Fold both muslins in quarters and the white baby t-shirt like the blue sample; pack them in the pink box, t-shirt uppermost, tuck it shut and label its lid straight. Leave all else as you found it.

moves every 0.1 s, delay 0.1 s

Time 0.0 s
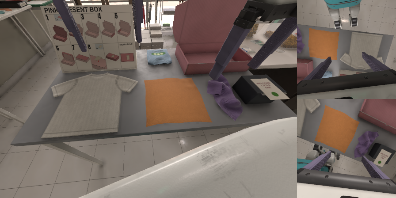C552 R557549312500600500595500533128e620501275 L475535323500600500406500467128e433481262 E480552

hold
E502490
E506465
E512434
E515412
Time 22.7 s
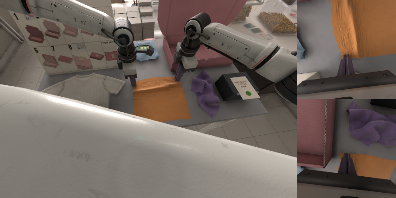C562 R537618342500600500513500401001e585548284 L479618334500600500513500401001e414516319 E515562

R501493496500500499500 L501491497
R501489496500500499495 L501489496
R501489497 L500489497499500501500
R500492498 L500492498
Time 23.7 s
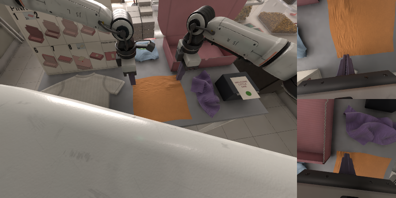C562 R537613339501600500513500401000e587546284 L479612332499600499513499401001e413513318 E515562

R500500501500500500540 L501501501500500500540
R499501503500500500540 L501502502501500499540
R498502504500500501540 L502503502501501499540
R498503503501500501540 L502504502501501500540
R499504503501500500529 L503505503500500500521
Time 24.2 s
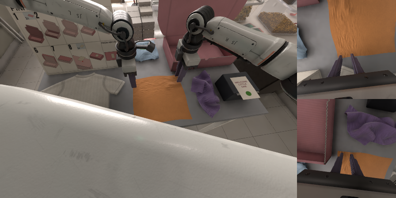C562 R537614341500600500513500401046e586546284 L480614333500600500512500401041e414514318 E515562

R500505502 L502506502
R499507502 L501507501
R500507501 L500507501
R500506500 L500506501
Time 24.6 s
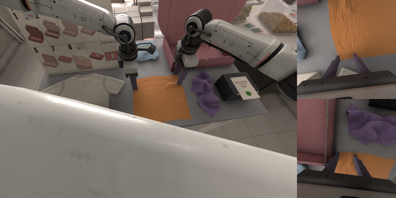C562 R537616342500600500513500401056e585547284 L481616334500600500513500401056e415516319 E515562

R500505500 L500504501
hold
hold
hold
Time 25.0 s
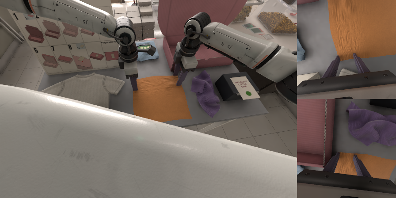C562 R537618341500600500513500401056e585548284 L481618334500600500513500401056e415516319 E515562

R500500500 L500501500
R500502500
L500502500
R500502500 L500502500
R500502500 L500502500
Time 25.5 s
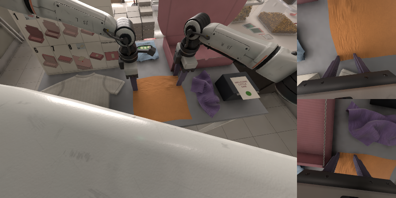C562 R537618342500600500513500401056e585548284 L481618334500600500513500401056e415517319 E515562

R500503500 L500503500
hold
R500504500
hold
L500504500
hold
R500503500
R500503500500500500495 L500503500500500500495
hold
R500504500
hold
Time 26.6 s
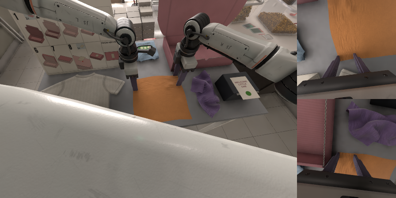C562 R537618342500600500513500401056e585548284 L481618334500600500513500401051e415517319 E515562

hold
L500504500
R501503500500500500495 L500504500500500500495
hold
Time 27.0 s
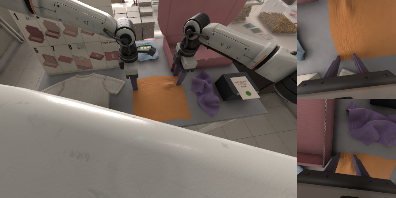C562 R537618342500600500513500401047e585548284 L481618334500600500513500401046e415517319 E515562

R501504501
L500503500
R500504500500500500496 L500503500500500500496
hold
L499504500
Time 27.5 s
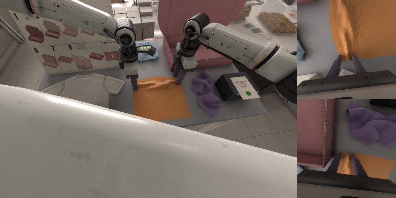C562 R537618342500600500513500401043e585548284 L481618334500600500513500401042e415517319 E515562

R501503500
R501503500500500500495 L500504500500500500495
hold
R500504501
L499503500
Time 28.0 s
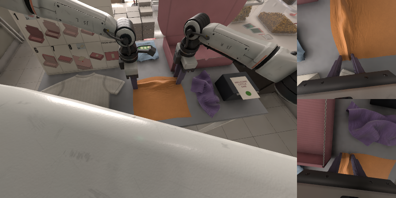C562 R537618342500600500513500401038e585548284 L481618334500600500513500401037e415517319 E515562

R500503500500500500496 L499503500500500500496
L500504500
hold
hold
R501504500500500501495 L499504500500500500495
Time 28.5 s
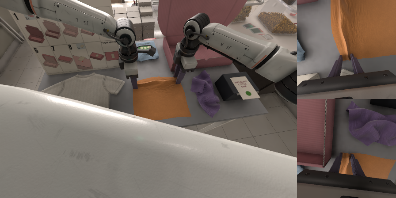C562 R537618342500600500513500401034e585548284 L481618334500600500513500401033e415517319 E515562

hold
hold
hold
R501503500500500499496 L499504500500500500496
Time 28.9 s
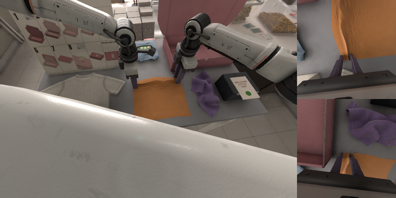C562 R537618342499600500513500401029e585549284 L481618334501600500513500401028e415517319 E515562

hold
R500504501500500500500
hold
R500504501500500500495 L500503500500500501495
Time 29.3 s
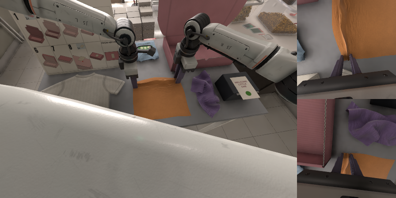C562 R537618342500600500513500401025e585548284 L481618334501600500513500401025e415517319 E515562

L499504500
L499504500500500500500
hold
R501504500500500500495 L499504501500500500496
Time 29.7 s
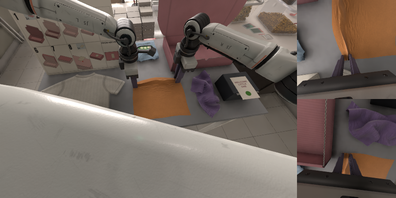C562 R537618342500600500513500401020e585548284 L481618334500600500513500401020e415517319 E515562

hold
hold
hold
R501504500500500500496 L499504500500500500495
hold
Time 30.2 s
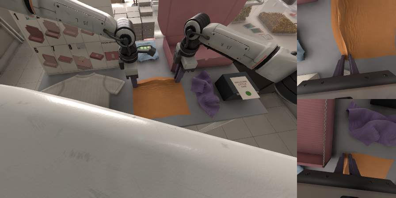C562 R537618342500600500513500401012e585548284 L481618334501600500513500401012e415517319 E515562

hold
hold
R500505501500500500494 L500504501500500500494
R500505501500500500494 L500503501500500500494
R500504501500500500495 L499504501500500500495
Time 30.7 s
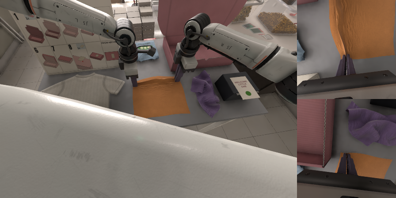C562 R537618342500600501513501401003e585548284 L481618334501600500513500401003e415517319 E515562

hold
hold
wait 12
R501501500 L499501500
R501498499 L499498500
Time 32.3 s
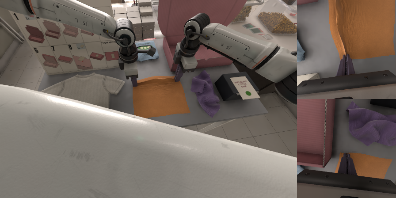C562 R537618342500600501513501401002e585548284 L481618334501600500513500401002e415517319 E515562

R501494498499500500500 L500494498
R500491496 L501491496
R500489494 L501489495499500501500
R501488492 L501487494
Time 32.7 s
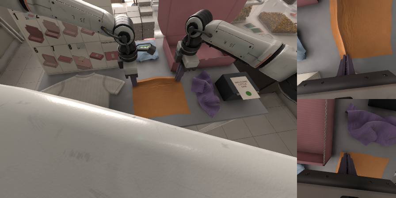C562 R537614340500600500513500401002e587547284 L481614332500600500513500401002e414515318 E515562

R501486491 L501486492
R502485489 L501485489
R502485486 L502485486
R502486485 L502485485
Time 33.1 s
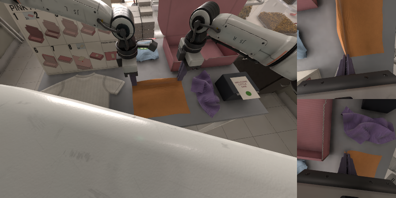C562 R538608335500600500513500401002e591544282 L481608328500600500513500401002e413511317 E515562

R502487484 L502487484
R502488483 L502488483
R502490482499500500500 L502491482
R503494482 L502495482500499501500
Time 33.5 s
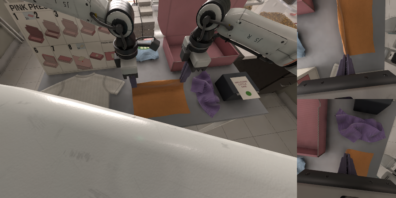C562 R538602327500600500513500401002e596542279 L482602320500600500513500401002e412508315 E515562

R503500482503500500500 L502500482503499501500e507491499
R502504482506500501500 L503503482506500501500
R502507481507500502500 L503506481508501501500
R503509481507500501500 L502509481508500501500
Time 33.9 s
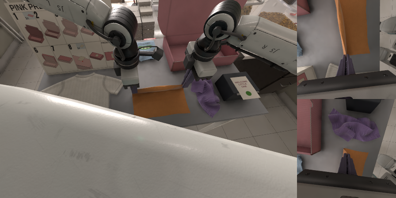C562 R539603319499600508513508401002e603544274 L483603312498600508513509401002e417504316 E515562

R503512482507500501500 L502511483507500501500
R502512485507500501500 L503512484507500501500
R501512487506500501500 L502513487507500501500
R501511489505500501500 L501512490506500501500
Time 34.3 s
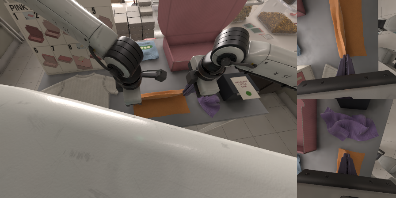C562 R540608312498598519513519403002e609547267 L484608305497598520513520403002e427503318 E515562

R501510492505500501500 L501510492504500500500
R501509495504500501500 L501509495503500500500
R500507497 L500507496502500500500
R500504498501500500500 L500504498
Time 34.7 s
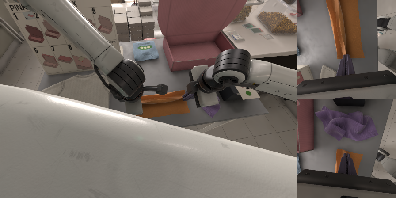C562 R541612310496597524513524404002e612550263 L484612302497597525513525404002e433506319 E515562

L500501500501500500500e507497498
L500500500e505496498
Le502499499
hold
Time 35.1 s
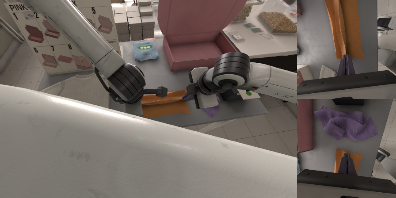C562 R541612309496597525513525404002e612550263 L484613302497597525513526404002e435505319 E515562

R500500500500500500540 L500500500500500500540
R500502501501500500540 L500502500500500500540
R500503501501500500540 L500503500500500501540
R499504501501500500540 L500503500500501501540
R499503501501500500540 L500503501500501500540
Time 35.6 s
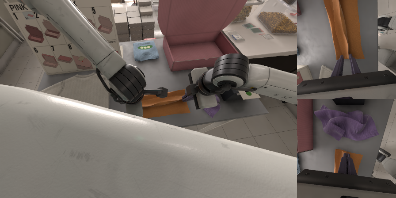C562 R541614310496597526513526404019e612551263 L484614302496597525512526404042e436505319 E515562

R499502500500500500540 L499502500500500500528
R500501500500500500530
L500500500
hold
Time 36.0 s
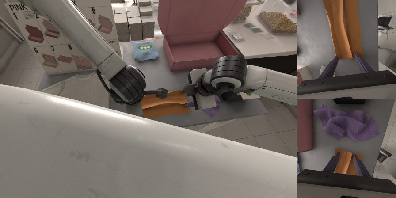C562 R541614310497596526513526404070e612551263 L484614302496597525512526404070e436506319 E515562

hold
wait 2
R500500500498500500500 L500500500499500499500
R500499500497500499500 L501500500497500499500
R499499500495500499500 L500500500495500499500
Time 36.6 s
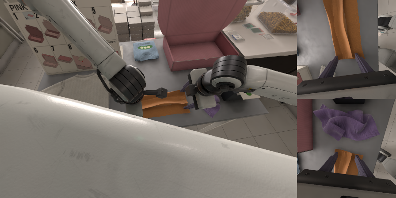C562 R540614310497597524513525404070e611550264 L484614302497597524512524404070e434506319 E515562

R499499500492501499500 L501499500492500499500
R499499501488501498500 L501499501489500499500
R500499500486500498500 L501499501486500498500
R499500500485500498500 L501500500484500497500
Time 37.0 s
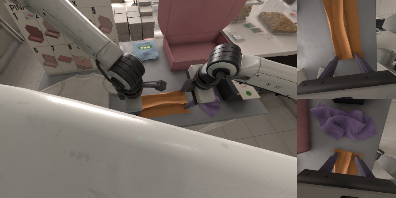C562 R540614310499599510512510401070e607549269 L484614303498599510513511401070e425508319 E515562

R499500500484500498500 L502500500484500497500
R500500499485500498500 L501500500486500497500
R500500498487500498500 L501501499488500498500
R500503496492500499500 L501503496493500499500
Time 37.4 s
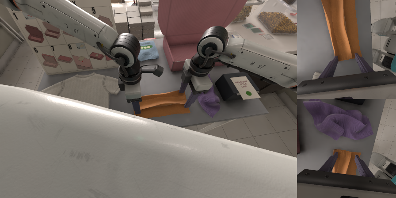C562 R540614310502599487512487402070e599549276 L485614302502599487513487402070e417513319 E515562

R501505493 L501505493
R502504490 L501504490
R502502490 L501501490500500500500
R502501491 L501500491
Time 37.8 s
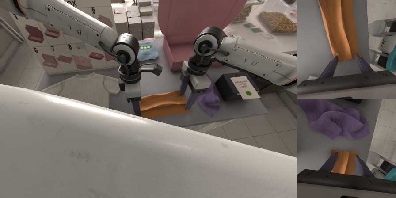C562 R540615306502598482512482402070e600550275 L485615299502599483513483402070e417515319 E515562

R501500490 L501500490e505496500
R501500489 L502500489
R502500490 L502500489
R501500491 L501500491
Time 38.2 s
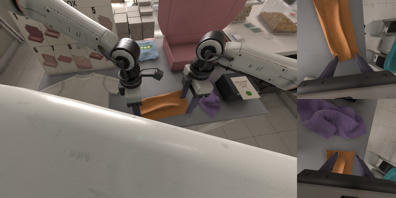C562 R541615302502598482512482402070e603550273 L486615295502599483513483402070e420513320 E515562

R501500492 L501500493
R501500495 L501500495
R500500497 L501500497
hold
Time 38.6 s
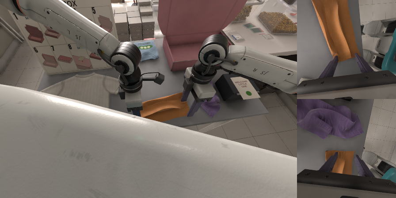C562 R541615299502598482512482402070e604550271 L486615292503599483513483402070e421513320 E515562

hold
hold
R500499500500500500470 L500499500500500500470
R500498500500499500500 L500498500
R500495500501499500500 L500496500500499500500
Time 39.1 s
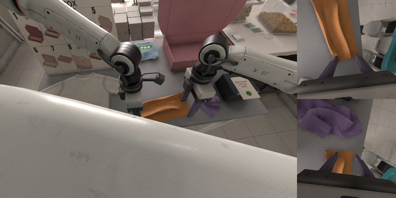C562 R541615299502598482513482402070e604550272 L487615292503599483513483402062e421513320 E515562

R500494501501499500500 L500494500
R500493501501498500500 L500492500501498501500
R499492501501497500462 L500492500501498501469
R499494503501497500500 L500495501501498501500
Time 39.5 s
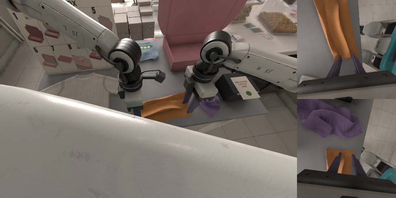C562 R541612299503599484516484403019e604548272 L487612292502599484515484402019e420511319 E515562

R499498505501498500500 L500498502501498500500
R499500507501498501500 L501500504501498500500
R499500510502498501500 L500501506501498500500
R499501512502498500500 L500501508501497500500
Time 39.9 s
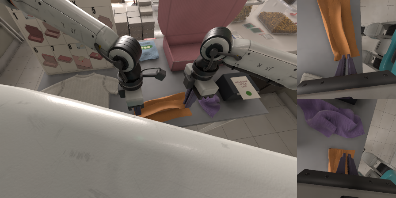C562 R541611302502599486519486403008e603548273 L487611293502599486518486403008e420510319 E515562

R498502513501497500500 L500501509501497500500
R498502514501497500500 L500502509501498501500
R498502513502498500500 L501502509502498501500
R498502510502498500500 L501502507502498500500
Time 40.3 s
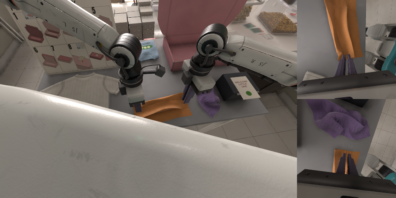C562 R540612308503599488523488403008e601548275 L487612297502599488522488403008e420511319 E515562

R499502508502498500500 L500503505501498500500
R499505505 L500505503501498500500
R500507501500499500500 L500507501
R500508499 L500508500
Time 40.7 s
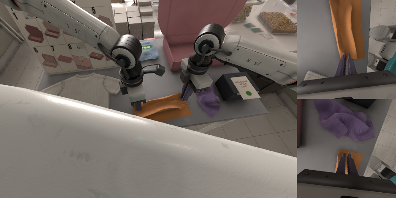C562 R540614310503599489525489404008e600548275 L487614299502599489525489404008e420512319 E515562

R500509500 L500508500
R500508500 L500507500
R500506500 L500506500e503500501
R500503500 L500504500
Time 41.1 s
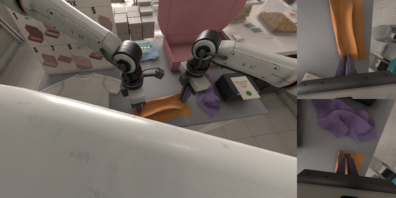C562 R540617310503599489525489404008e600550275 L487617299503599489525489404008e422513320 E515562

R500502500 L500502500
hold
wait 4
R501502499502500501507 L501502499502500500507
R501502498504500502514 L501502497504500501513
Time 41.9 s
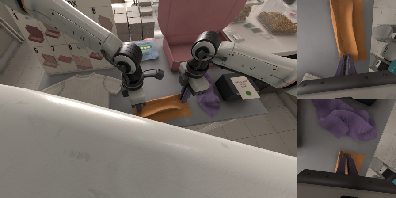C562 R540617310503599490525490404008e600550275 L487617299503600490525490404008e423512320 E515562

R501502496504500502500 L501502496503500501500
R501502495503501501520 L501502496502500501520
R501502496 L501502496
R501502496500500501510 L501502497501500500506
